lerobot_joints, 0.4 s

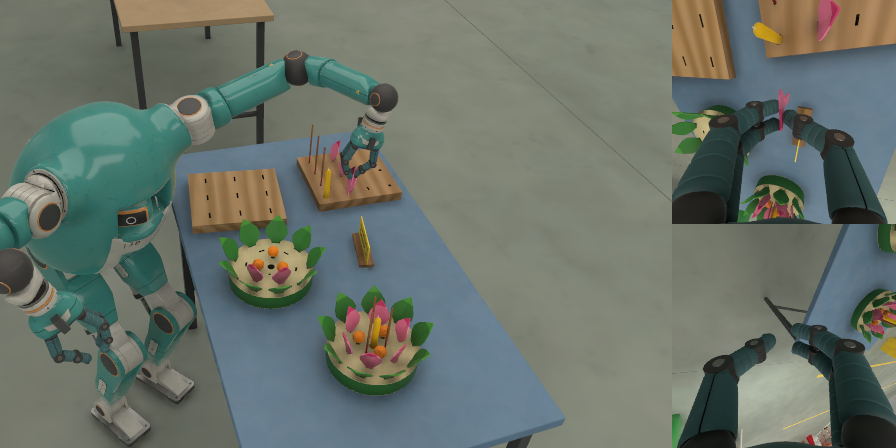R joints 35 97 27 101 111 -97 -46, 462 -402 1011, 27 30 -91, 22 90 37, 17, tips 0 -18 146, 12 16 146, -12 17 146. L joints 113 100 -76 84 -65 103 58, 466 457 938, -17 -17 -97, 69 69 -23, 0, tips 0 6 144, 12 -11 146, -12 -11 146. Torso joints 351. Base. Camera 1225 -843 2024, -40 65 -65, 81 58 8
{"right_j1.pos": 34.7, "right_j2.pos": 96.9, "right_j3.pos": 27.2, "right_j4.pos": 100.8, "right_j5.pos": 111.1, "right_j6.pos": -97.1, "right_j7.pos": -46.4, "right_grip.pos": 14, "right_thumb_x.pos": 0.0, "right_thumb_y.pos": -17.8, "right_thumb_z.pos": 145.9, "right_index_x.pos": 11.5, "right_index_y.pos": 16.3, "right_index_z.pos": 146.4, "right_middle_x.pos": -11.5, "right_middle_y.pos": 16.8, "right_middle_z.pos": 146.2, "left_j1.pos": 112.7, "left_j2.pos": 99.9, "left_j3.pos": -75.7, "left_j4.pos": 84.1, "left_j5.pos": -65.1, "left_j6.pos": 103.2, "left_j7.pos": 58.5, "left_grip.pos": 0, "left_thumb_x.pos": 0.0, "left_thumb_y.pos": 6.5, "left_thumb_z.pos": 144.2, "left_index_x.pos": 11.5, "left_index_y.pos": -11.2, "left_index_z.pos": 146.0, "left_middle_x.pos": -11.5, "left_middle_y.pos": -10.9, "left_middle_z.pos": 146.2, "t1.pos": 350.6, "forward.pos": 0.0, "left.pos": 0.0, "turn_left.pos": 0.0}

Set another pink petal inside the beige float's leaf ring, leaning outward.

{"right_j1.pos": 34.6, "right_j2.pos": 96.8, "right_j3.pos": 27.1, "right_j4.pos": 100.8, "right_j5.pos": 111.1, "right_j6.pos": -97.1, "right_j7.pos": -46.4, "right_grip.pos": 14, "right_thumb_x.pos": 0.0, "right_thumb_y.pos": -17.0, "right_thumb_z.pos": 145.9, "right_index_x.pos": 11.5, "right_index_y.pos": 16.3, "right_index_z.pos": 146.4, "right_middle_x.pos": -11.5, "right_middle_y.pos": 16.9, "right_middle_z.pos": 146.2, "left_j1.pos": 120.0, "left_j2.pos": 91.8, "left_j3.pos": -76.2, "left_j4.pos": 95.3, "left_j5.pos": -63.2, "left_j6.pos": 101.0, "left_j7.pos": 74.4, "left_grip.pos": 0, "left_thumb_x.pos": 0.0, "left_thumb_y.pos": -1.1, "left_thumb_z.pos": 140.7, "left_index_x.pos": 11.5, "left_index_y.pos": -4.1, "left_index_z.pos": 143.2, "left_middle_x.pos": -11.5, "left_middle_y.pos": -3.0, "left_middle_z.pos": 143.0, "t1.pos": 351.2, "forward.pos": 0.0, "left.pos": 0.2, "turn_left.pos": 0.0}
